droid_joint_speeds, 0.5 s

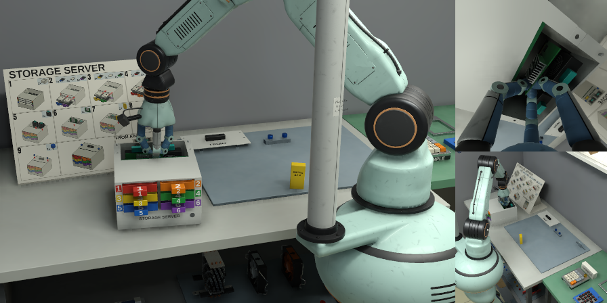R joints -40 36 94 -4 43 60, 416 355 116, 4 3 -100, 96 -28 3, 0, tips 0 -6 144, 4 5 145, -5 4 145. Torso joints 318. Base. Camera -859 803 763, 81 -41 -43, -44 -90 2

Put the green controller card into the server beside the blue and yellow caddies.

[0.00, -0.06, 0.01, 0.01, 0.05, 0.00, 0.61, 0.000, 0.000, 0.000, 0.000, 0.000, 0.000, 0.000, 0.000, 0.000, 0.000, 0.000, 0.000, 0.000]
